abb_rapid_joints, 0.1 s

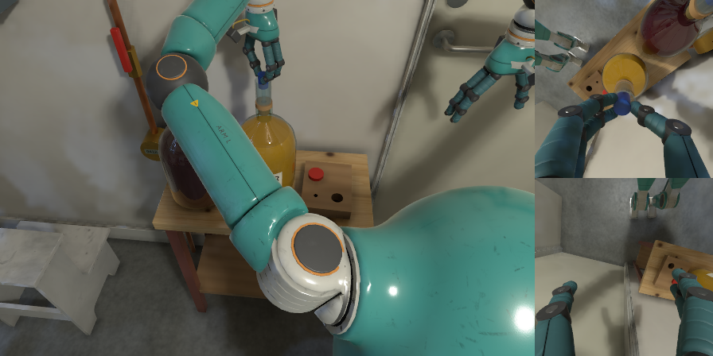R joints 15 147 25 117 -37 73 131, 372 -233 381, 0 0 -100, 0 100 0, 126, tips 0 -75 146, 12 74 147, -12 74 147. L joints 124 57 -73 69 -76 106 72, 585 192 390, -2 -1 -100, 87 50 -2, 14, tips 0 16 145, 12 -16 146, -12 -15 147. Torso joints 407. Base. Camera -145 315 867, 65 -11 -75, -19 -98 -2
T_ROB_R: MoveAbsJ [15.2,146.6,24.6,117.0,-36.9,73.2,130.6], vmax, fine, tool0;
T_ROB_R: g_MoveTo 126.1;
T_ROB_R: Set_thumb [0.0,-74.9,145.6];
T_ROB_R: Set_index [11.5,73.6,146.7];
T_ROB_R: Set_middle [-11.5,73.6,146.7];
T_ROB_L: MoveAbsJ [124.0,56.7,-72.6,68.5,-76.2,106.4,72.0], vmax, fine, tool0;
T_ROB_L: g_MoveTo 14.3;
T_ROB_L: Set_thumb [0.0,15.9,145.1];
T_ROB_L: Set_index [11.5,-16.2,146.4];
T_ROB_L: Set_middle [-11.5,-14.8,146.6];
Set_torso [407.0];
Set_base [0.0,0.0,0.0];

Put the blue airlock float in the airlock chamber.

T_ROB_L: g_MoveTo 0.0;
T_ROB_L: Set_thumb [0.0,13.9,144.1];
T_ROB_L: Set_index [11.5,-14.2,145.4];
T_ROB_L: Set_middle [-11.5,-12.8,145.6];
Set_base [0.0,0.1,0.0];
